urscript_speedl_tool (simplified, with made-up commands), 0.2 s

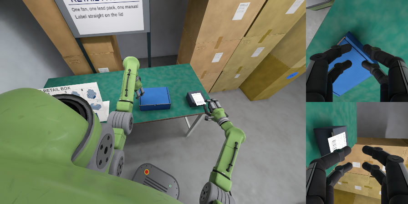R 369 621 432, -17 24 95, -4 -97 24, 20, tips 19 -18 146, 18 18 147, -18 18 147, -18 -17 146. L -116 620 506, 0 100 0, -76 0 66, 20, tips 18 18 146, 18 -18 146, -18 -18 146, -18 18 147. Base. Camera 787, 0 81 58, 100 0 0

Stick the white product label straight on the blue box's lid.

right: speedl(in_tool([-0.011, -0.105, 0.051, 0.00, 0.00, 0.00]), a=5)
right: rq_move(214)
right: set_thumb([0.000, 0.000, 0.000])
right: set_index([0.000, 0.000, 0.000])
right: set_middle([0.000, 0.000, 0.000])
right: set_ring([0.000, 0.000, 0.000])
left: speedl(in_tool([0.000, 0.000, 0.000, 0.00, 0.00, 0.00]), a=5)
left: rq_move(214)
left: set_thumb([0.000, 0.000, 0.000])
left: set_index([0.000, 0.000, 0.000])
left: set_middle([0.000, 0.000, 0.000])
left: set_ring([0.000, 0.000, 0.000])
set_base([0.000, 0.000, 0.00])
